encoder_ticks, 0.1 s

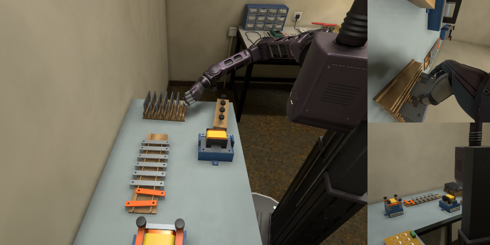R joints 50 59 -78 93 134 -20 -143, 532 -167 75, 79 20 -57, -24 97 0, 30, tips 13 10 104, 13 69 105, 6 36 62, -8 34 56, -18 32 50. Torso joints 746. Base. Camera 255 611 662, 25 -71 -66, -94 -34 1
2613,2719,1166,3109,3578,1824,426,30,13,10,104,13,69,105,6,36,62,-8,34,56,-18,32,50,746,0,0,2048

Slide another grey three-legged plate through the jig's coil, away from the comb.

2610,2710,1170,3094,3580,1819,421,31,13,10,104,13,69,105,6,37,62,-9,34,56,-18,33,50,746,0,0,2048
